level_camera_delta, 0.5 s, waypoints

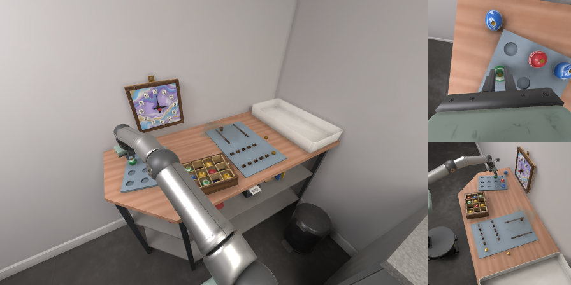R -465 637 677, -26 93 27, 74 0 68, 19. Camera 703, 0 62 78, 100 0 0

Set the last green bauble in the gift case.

R500500500500500500487
